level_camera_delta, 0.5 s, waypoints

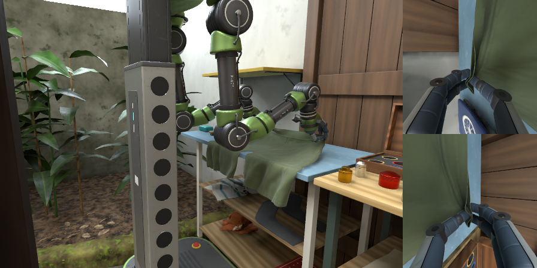R 515 192 1022, 67 56 49, 45 -83 33, 0, tips 0 -7 146, 12 6 147, -12 4 147. L 350 191 1314, 76 56 32, -52 83 -22, 0, tips 0 6 147, 12 -6 148, -12 -7 148. Base. Camera 1073, 0 18 98, 100 0 0

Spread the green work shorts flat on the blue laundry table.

R558518534491505513500t500527484i500479489m500478488 L558518534494495514500t500470482i500522488m500522488 B500500500
